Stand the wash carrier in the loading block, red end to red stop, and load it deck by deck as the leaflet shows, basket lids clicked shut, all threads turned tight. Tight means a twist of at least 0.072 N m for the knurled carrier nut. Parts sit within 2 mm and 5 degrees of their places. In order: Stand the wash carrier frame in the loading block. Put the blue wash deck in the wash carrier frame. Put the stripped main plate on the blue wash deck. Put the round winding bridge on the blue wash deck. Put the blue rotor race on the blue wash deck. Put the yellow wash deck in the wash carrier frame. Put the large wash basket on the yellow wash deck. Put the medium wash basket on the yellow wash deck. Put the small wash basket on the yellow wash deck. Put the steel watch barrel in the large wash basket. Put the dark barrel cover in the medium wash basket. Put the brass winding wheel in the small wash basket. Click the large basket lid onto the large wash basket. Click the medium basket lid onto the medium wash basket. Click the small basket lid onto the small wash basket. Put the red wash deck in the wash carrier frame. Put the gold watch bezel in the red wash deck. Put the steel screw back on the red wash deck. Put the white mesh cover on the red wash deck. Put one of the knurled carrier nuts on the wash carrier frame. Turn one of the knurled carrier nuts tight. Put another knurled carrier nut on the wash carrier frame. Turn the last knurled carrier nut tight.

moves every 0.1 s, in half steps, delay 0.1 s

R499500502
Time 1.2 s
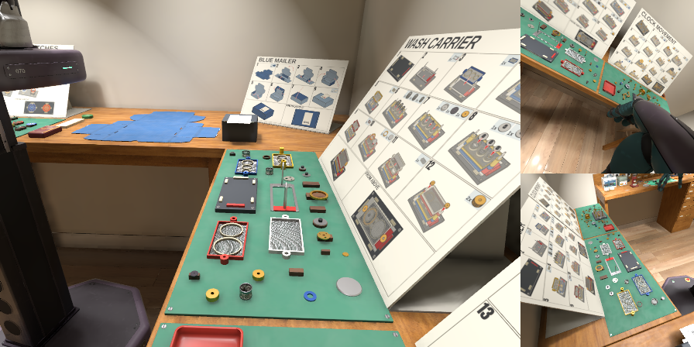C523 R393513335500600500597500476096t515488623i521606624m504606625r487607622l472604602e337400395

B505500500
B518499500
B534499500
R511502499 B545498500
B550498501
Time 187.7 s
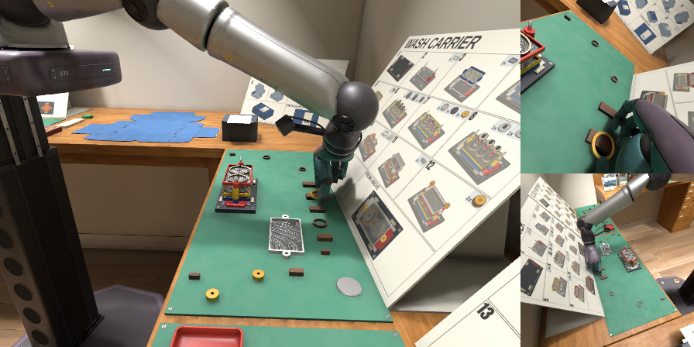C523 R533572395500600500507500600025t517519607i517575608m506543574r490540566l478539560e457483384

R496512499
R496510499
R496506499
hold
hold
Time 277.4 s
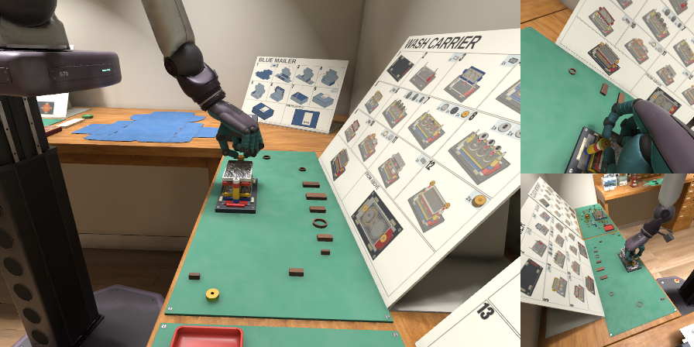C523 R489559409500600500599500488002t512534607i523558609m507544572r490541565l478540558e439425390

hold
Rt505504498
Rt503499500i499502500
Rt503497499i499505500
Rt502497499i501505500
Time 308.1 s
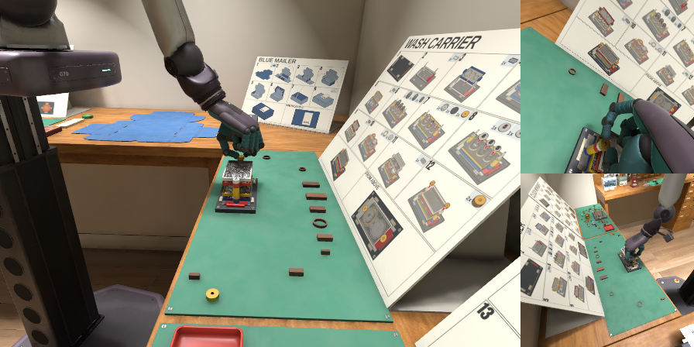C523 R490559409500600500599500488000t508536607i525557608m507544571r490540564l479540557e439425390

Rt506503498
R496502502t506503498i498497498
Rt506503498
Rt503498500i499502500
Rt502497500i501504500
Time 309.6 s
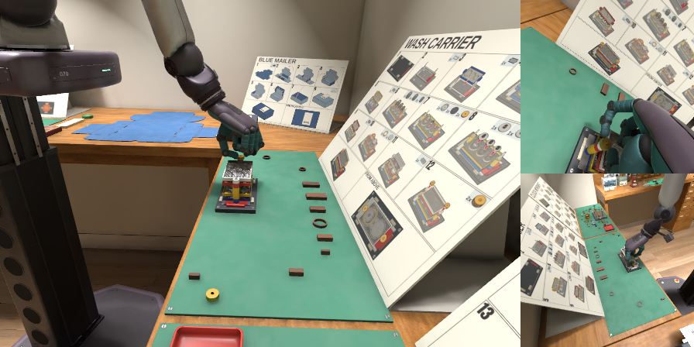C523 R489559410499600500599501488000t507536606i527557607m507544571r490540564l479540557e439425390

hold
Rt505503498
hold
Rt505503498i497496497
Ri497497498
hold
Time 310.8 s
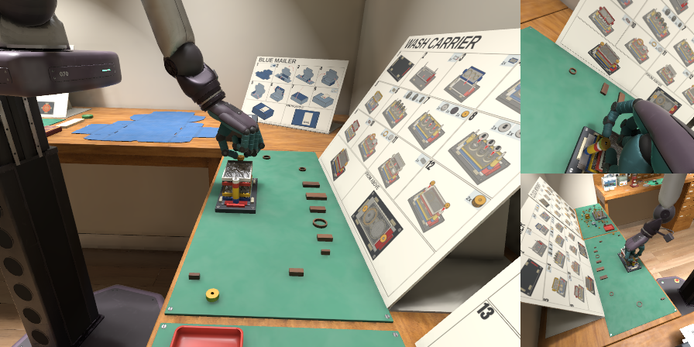C523 R489559410499600500599501488003t509534606i525560608m507544571r490540564l479540557e439425390

Rt497499500i503499500
Rt497500500i503498500
Rt498501500i501498500
Rt501503500i499496500
Rt503506499i496494499
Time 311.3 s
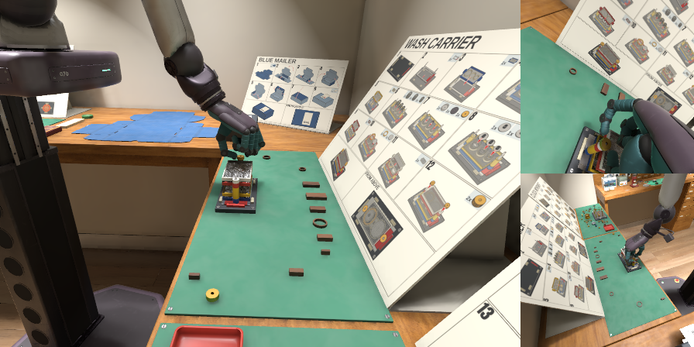C523 R489559410499600500599501488004t506533606i529560608m507544571r490540564l479540557e439425390

Rt505507498i495493498
Rt505505499
hold
Ri498496498
hold
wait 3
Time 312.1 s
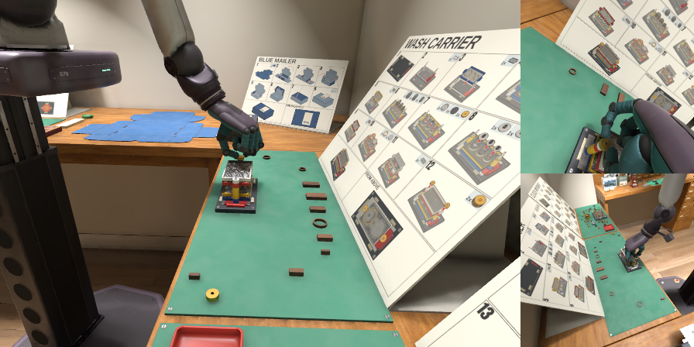C523 R489559410500600500599500488000t508536607i526557608m507544571r490540564l479540557e439425390

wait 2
Rt501499500i500501500
Rt499497500i502503500
Rt499496500i503504500
R498498499t498497500
Ri502501500
Rt498500500
hold
Rt500502499i499498499
Rt503505499i497495499
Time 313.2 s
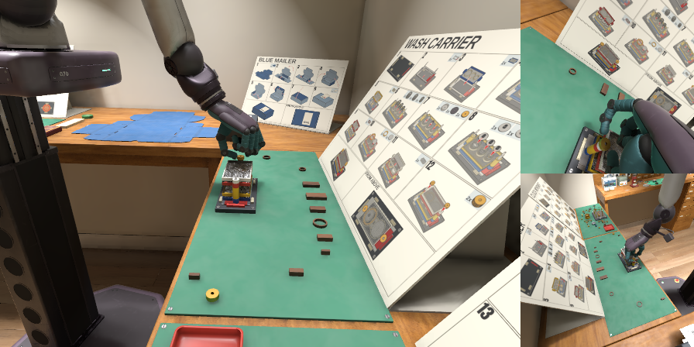C523 R489559409499600500599501488004t505533607i529560608m507544571r490540564l479540557e439425390

Rt505507499i495493498
Rt506505499
hold
hold
hold
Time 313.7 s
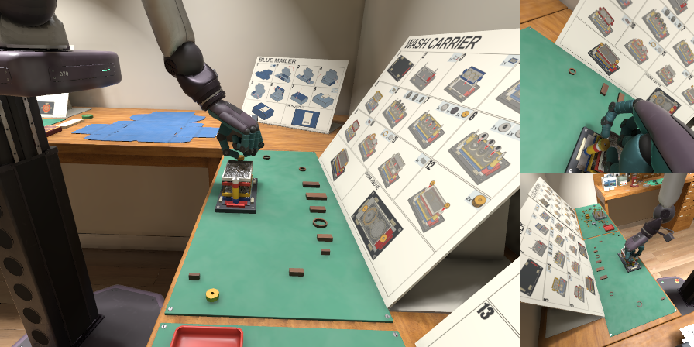C523 R490559409500600500599500488000t508537606i526557608m507544571r490540564l479540557e439425390

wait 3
Ri498496498
hold
Rt501499500i499500500
Rt499497500i502502500
Rt498496500i503504500
R497498500
Ri502502500
Rt499500500
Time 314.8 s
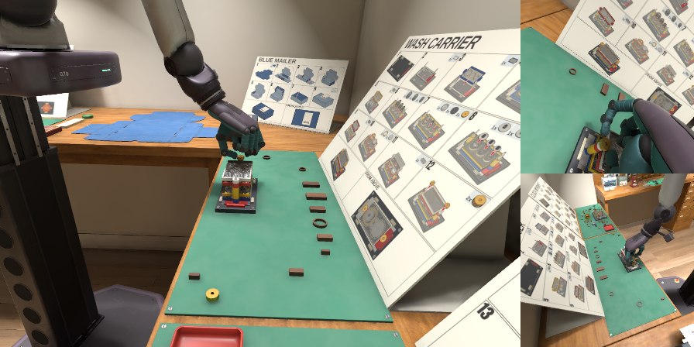C523 R489559410499600500599501488004t507533606i528560608m507544571r490540564l479540557e439425390

hold
Rt499501500i500498500
Rt501503499i498496499
Rt504506499i496494498
Rt506507499i496493498
Rt505504500i497496499
hold
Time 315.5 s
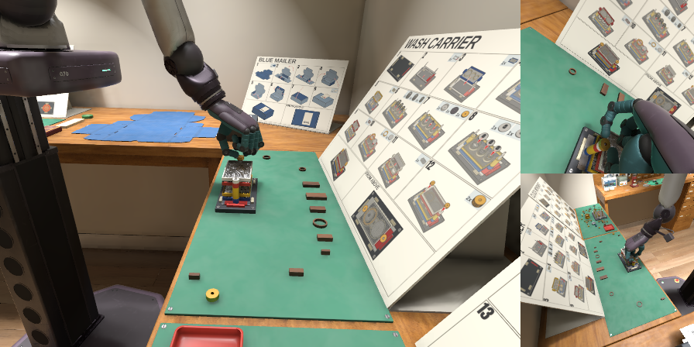C523 R489559409500600500599500488000t508536606i527556607m507544571r490540564l479540557e439425390

hold
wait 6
Rt503503498i499497498
Rt500499499i501501499
Rt498497500i503504500
Rt498496500i502504500
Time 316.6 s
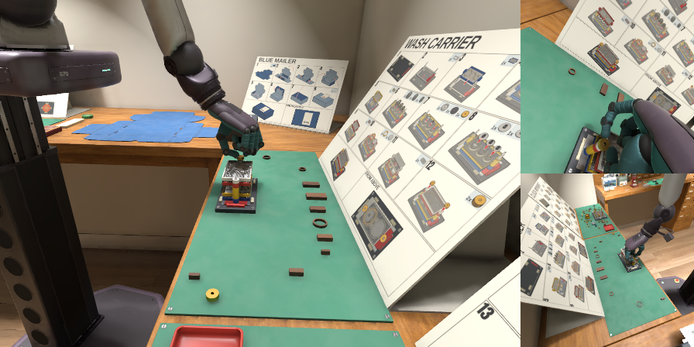C523 R489559409499600500599501488000t508536606i526557607m507544571r490540564l479540557e439424390

Rt502496500i499505500
Rt507497500i494504500
Rt510497500i491504500
Rt499500500i501500500
Rt500499500i499501500m500500501r500500501
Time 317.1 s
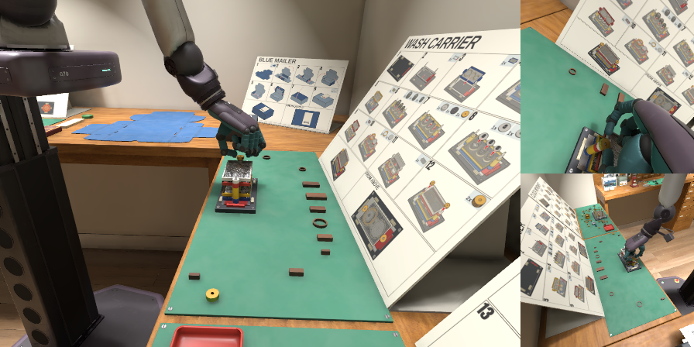C523 R489559410499600500599501488008t515531606i521564608m507544571r490540564l479540557e439425390

Rt503498500i497501500m499499503r500500502l500499501
Rl500499502
Rt504499500i497500500
R496502502i498499500m500500501
R494502501
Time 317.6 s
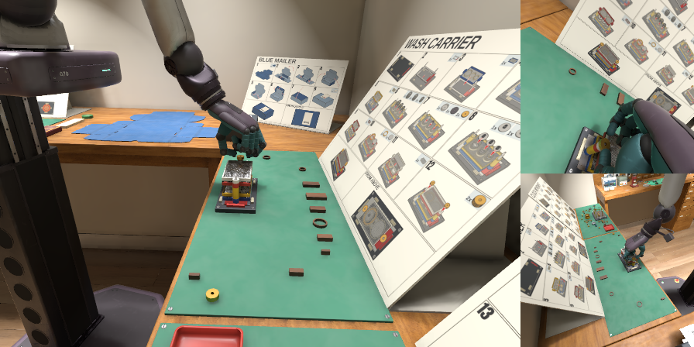C523 R489559409500600500599500488009t517530606i519565608m506543574r490540566l479539559e439425390

hold
hold
hold
Rt500504500i500495500
hold
Rt500504500i500495500
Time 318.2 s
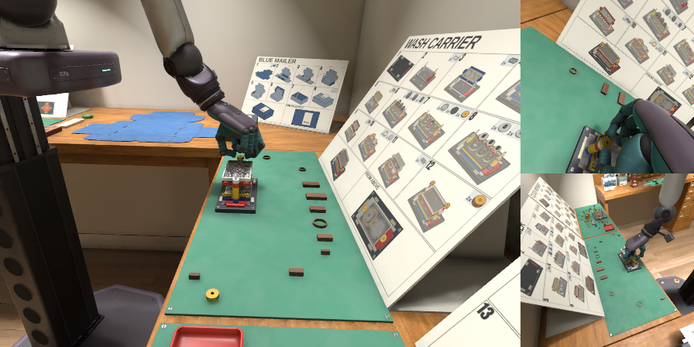C523 R489559410499600500599501488006t517531606i518562608m506543574r490540566l479539559e439425390

Rt500503500i500499499
Rt500498500i500498499
Rt501501499i501496498m500500498r500500498l500500499
Ri501495498m500500497r500500497l500500497
R497500500m500500497
Rt500502499m500500497r500500497
Rm500500497r500500497l501501498
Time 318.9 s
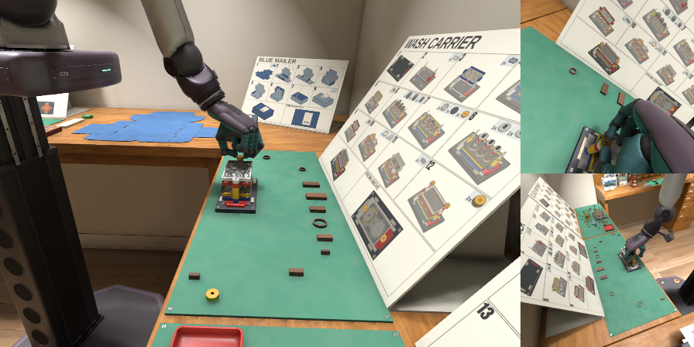C523 R489559410500600500599500488004t518533606i518560608m506543571r490540563l479539557e439425390

Rt500502499m500500497l501501498
Rt500503499m500500497r500501497l500501498
Rm500500497l500500498
Rm500500497r500501498l500500498
hold
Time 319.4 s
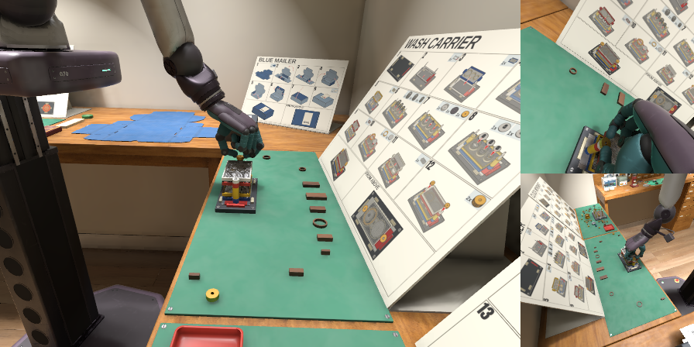C523 R489559410500600500599501488003t518533606i518560608m506543567r490541559l479540554e439425390

hold
Ri501495498m500501499r500501499l500501499
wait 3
Ri500498499m500500501r500500501l500500501
Rt500499500i500504500m500500502r500499502
Rt500498500i501505500m500500503r500499503l500499502
Rt497498500i504504500m500500503l501499502
Rt492499500i507500500m500500503r500500502l501499502
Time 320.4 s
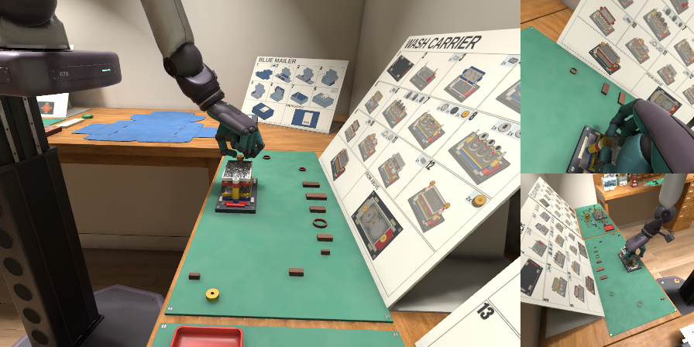C523 R489560410499600500599501488007t517532606i519564608m506544567r490541560l478541554e439425390

Rt489501500i509497500r500500502
Rt491502500i507495500m500500502l500500502
Rt496504500i503495500r500500502
Rt502506499i498494499
Rt505507499i496493498m500500501
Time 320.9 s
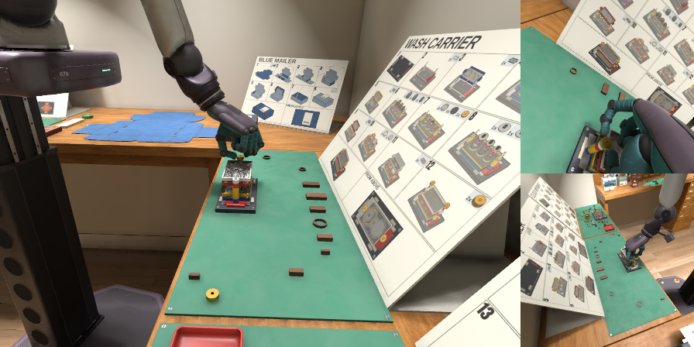C523 R489560410499600500599501488002t506534606i529559608m506544570r490541563l479540556e439425390

Rt505505499
Rt505504499i497496498
Rt506503499r500500501l500500501
Rt507503498i496496497m500500501
Rt507502498i495497497
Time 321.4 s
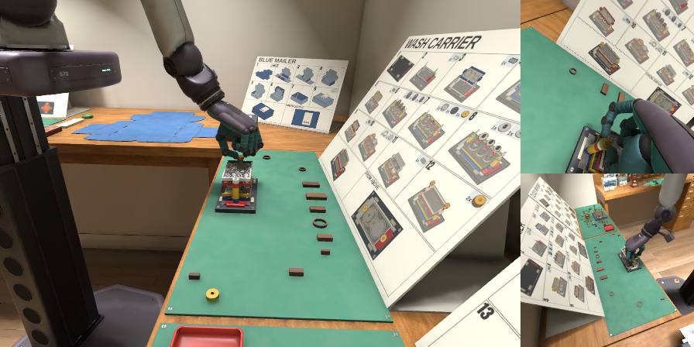C523 R489559410500600500599500488000t508536606i526558608m506544571r490541564l478540557e439425390

Rt508503498i495497498
Rt509503498i496497499
Rt509504498i497496499
Rt508504498
Rt505498499i498502500
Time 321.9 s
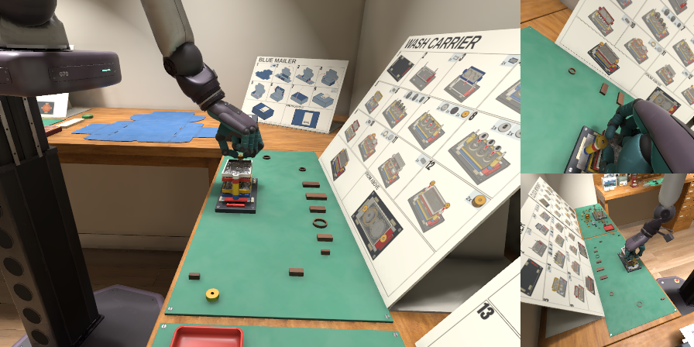C523 R489559409500600500599500488001t515535606i519558608m506544571r490541564l478540557e439425389

Rt503497500i499506500
Rt502495500i499507500
R499498502t499497500i501505500
Rt494499500i506501500
Rt489501500i510498500
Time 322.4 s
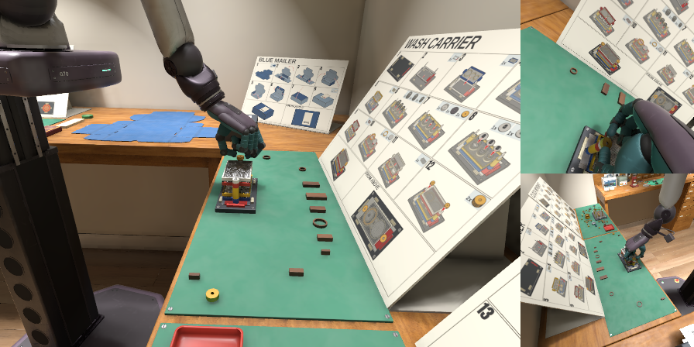C523 R489559410499600500599501488008t518531606i519564608m506544571r490541564l478540558e439425390

Rt489502500i510496500
Rt493503500i505495500
Rt499505500i500494499
Rt504507499i496493498
Rt505507499i496493498
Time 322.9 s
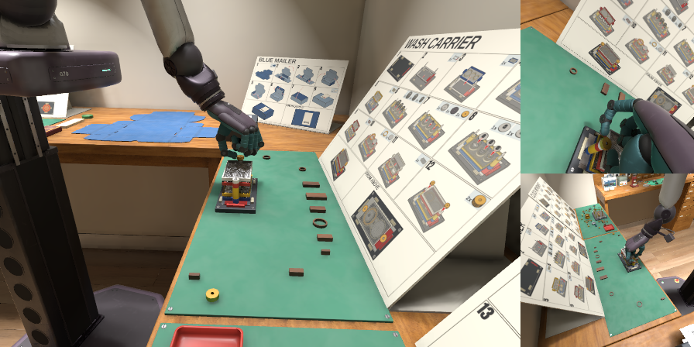C523 R489559410499600500599501488001t507535606i528558607m506544571r490541564l478540557e439425390

Rt505504499i497496499
hold
Rt506503498i496497498
Rt507503498i495497498
Rt509503498i495497498
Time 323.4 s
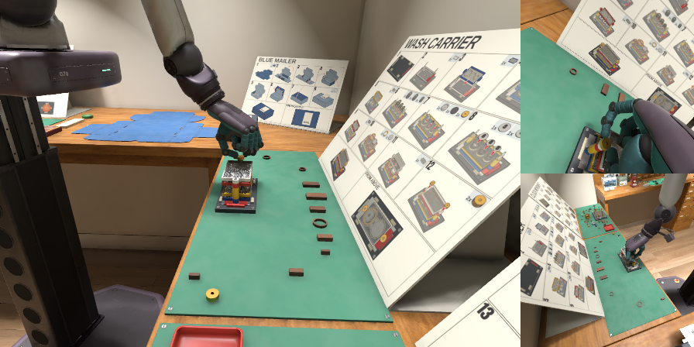C523 R489559410500600500599500488000t508536606i526558608m506544571r490541564l478540557e439425390

Rt509503498i495497498
Rt509504497
Rt508504497i497496498
Rt507504497
Rt504498500i499503500
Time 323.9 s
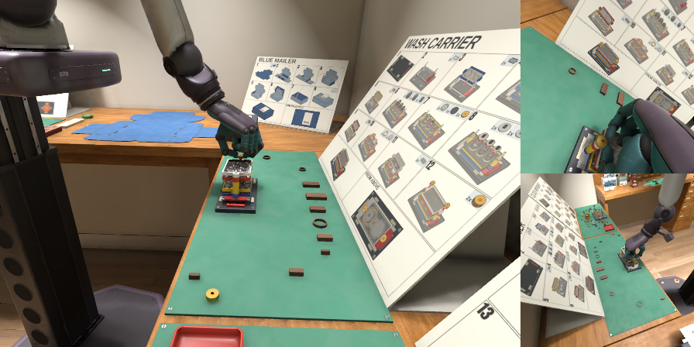C523 R489559409500600500599500488001t516535606i519558607m506544571r490541564l478540558e439425389

Rt502496500i499507500
R499498502t501496501i500507501
Rt496498500i504503500
Rt491500500i509499500
Rt488502500i510497500
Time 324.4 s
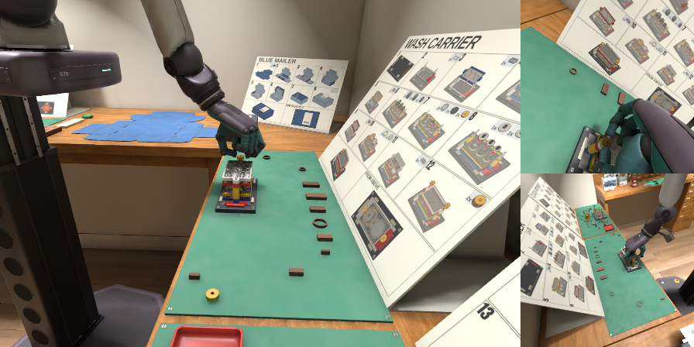C523 R489559410499600500599501488007t517531606i520564608m506544571r490541564l478540558e439425390

Ri507496500
Rt497504500i502495500
Rt502506499i497493499
Rt505507499i496492498
Rt505505499i496495498
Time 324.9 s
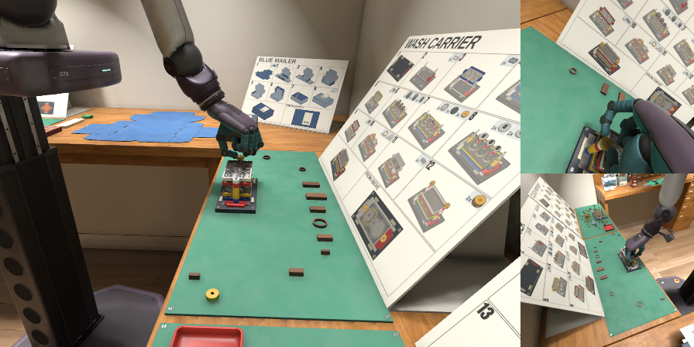C523 R489559410500600500599501488000t508536606i527557608m506544571r490541564l478540558e439425390

hold
Rt505503499
Rt506503498i496496497
Rt507503498
R497500500t508503498i496497497
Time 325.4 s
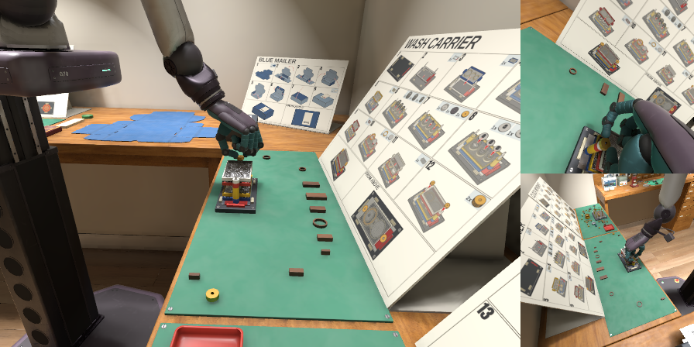C523 R489559410500600500599500488000t509536606i525558608m506544571r490541564l478540558e439425390

Ri497497498
Rt508503498i497497498
hold
Rt504498500i499502500
Rt503497499i500505500
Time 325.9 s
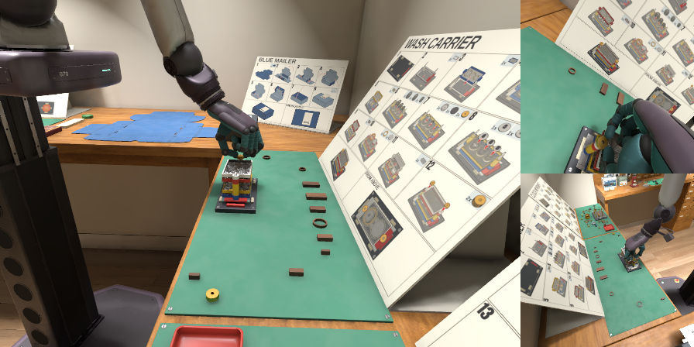C523 R489559409500600500599500488002t514535606i520559608m506544571r490541564l478540558e439425389

R497498503t501496500i500506501
Rt498498500i503504500
Rt494500500i506500500
Rt491502500i508497500
Rt492502500i507496500
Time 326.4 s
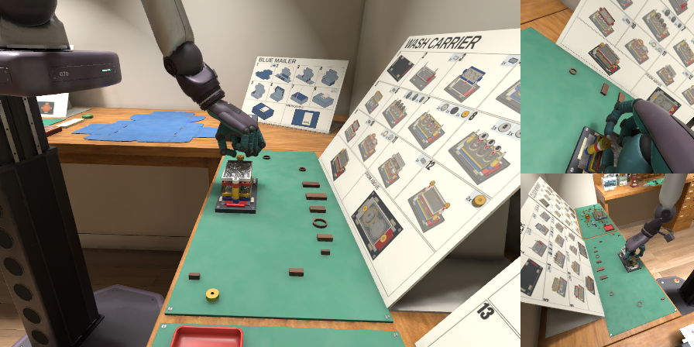C523 R489559410499600500599501488007t512532606i524564608m506544571r490541564l478540558e439425390

Rt496503500i503495500
Rt501505500i498494499
Rt505507499i496493498
Rt506506499i496494498
hold
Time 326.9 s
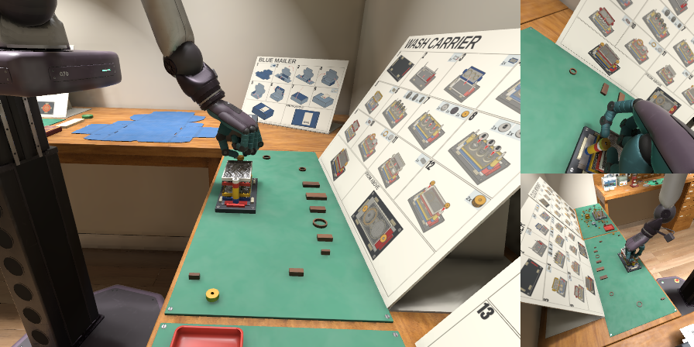C523 R489559410500600500599500488000t508537606i527557608m506544571r490541564l478540558e439425390

Ri497496498
Rt505503498
Ri496496498
Rt506503498
hold
Ri498496497
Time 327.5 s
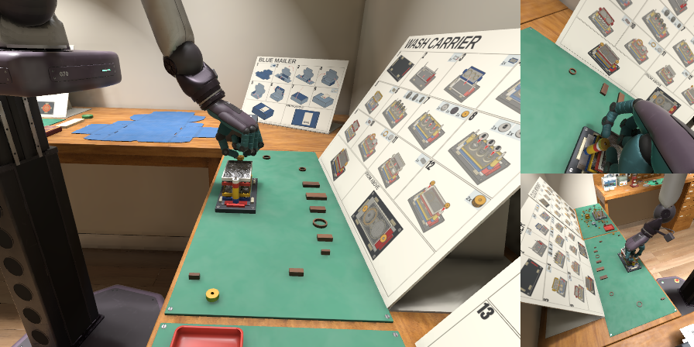C523 R489559409500600500599500488000t509536606i525558608m506544571r490541564l478540558e439424390

Rt506503498
Rt503499500i499501500
Rt501498500i500503500
Rt500497500i502505500
Rt499497500
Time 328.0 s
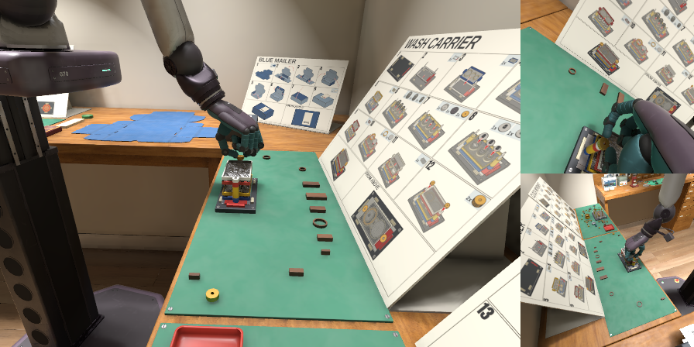C523 R489559409500600500599500488002t510535606i524559608m506544571r490541564l478540558e439425390

Rt497499500i503501500
Rt496500500i503499500
Rt496501500i503498500
Rt498502500i502497500
Rt501504499i499495499
